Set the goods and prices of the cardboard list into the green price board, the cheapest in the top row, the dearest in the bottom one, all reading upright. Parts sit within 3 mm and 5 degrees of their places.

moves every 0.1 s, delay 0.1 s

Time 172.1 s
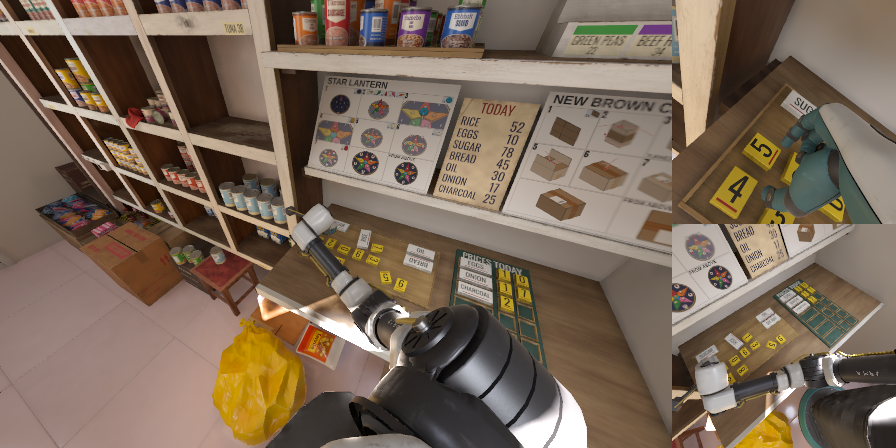C540 R483650408484598507531498595032t515515625i515578625m506544574r490540566l479539560e522622312 E455540

R494501512501512499500t500504500i500496500m500500499
R494504513501510499500t500501500i499500500m500500501r500500501
R494508511i500501500
R497509507500502500500i500501500
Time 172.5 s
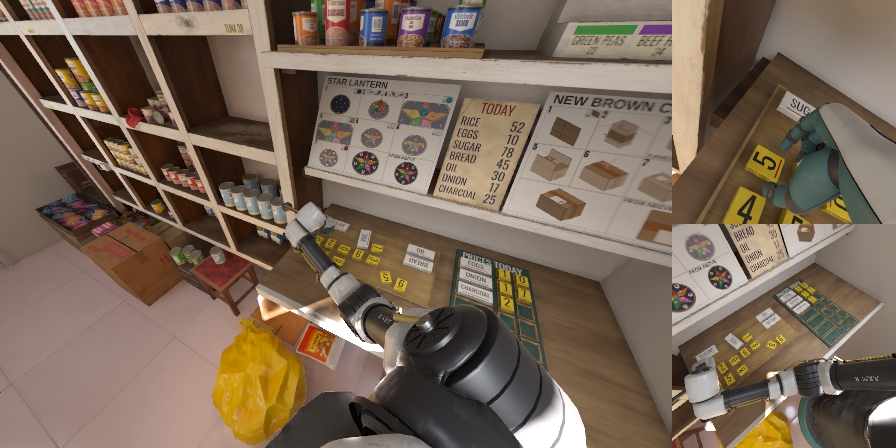C540 R481651413486599510544498590025t515519625i515574625m506543574r490540566l479539559e513618314 E455540

R499510502
R500509499
R500508498
R500506498
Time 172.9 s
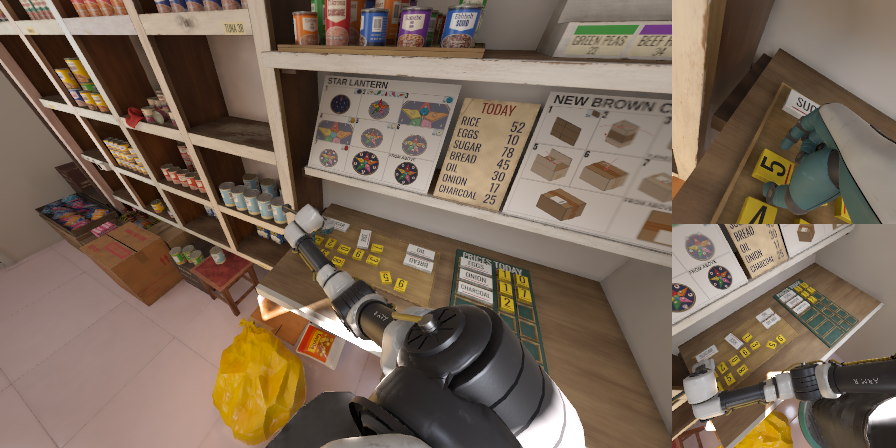C540 R481656415486599510546498589026t515519625i515576625m506543575r490540566l479539560e511617315 E455540

R500505498
hold
R500500499
R500498499
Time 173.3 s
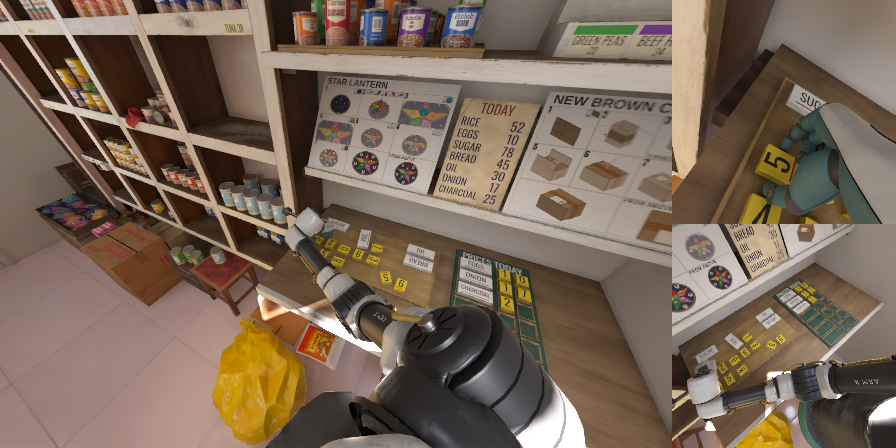C540 R481659415486599510546498589026t515519625i515576625m506543575r490540566l479539560e511617315 E455540

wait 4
R500497498
hold
hold
hold
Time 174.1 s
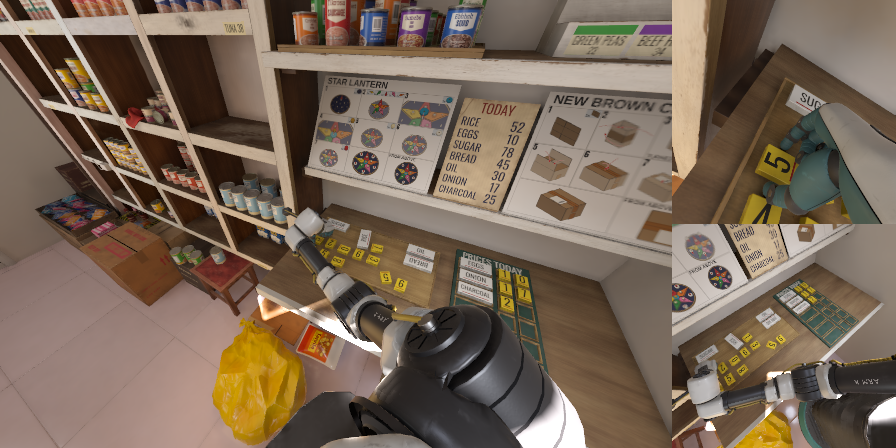C540 R481658415486599510546498589026t515519625i515576625m506543575r490540566l479539560e511617315 E455540

Rt500506500i500495500
hold
Rt500506500i500495500
Rt500504500i500495500
Rt500504499i500496499m500500499r500500499
Rt501508498i501492498m500500497r500500497l500500498
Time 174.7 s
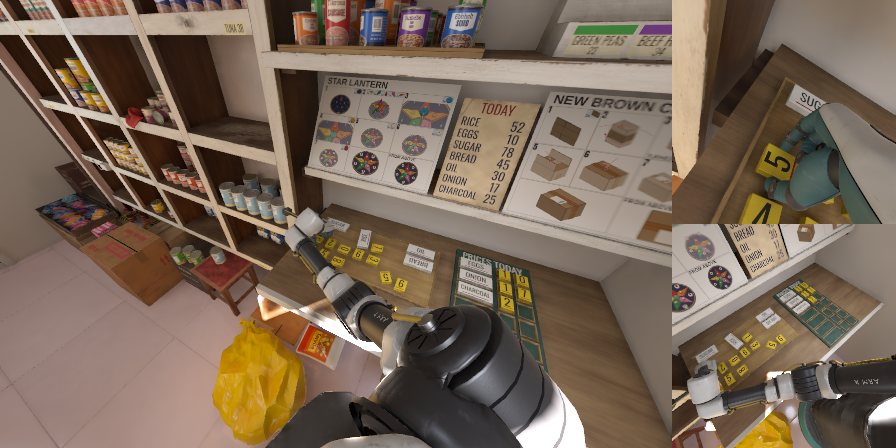C540 R481658415486599510546498589018t515524625i515571626m506543575r490540566l479539560e511617315 E455540

Rt501511497i502489497
Rm500500497r500500497l501500497
R500495499t501511498i501489498m500500497r500500497
R500491499m500500497r500500497l501501497
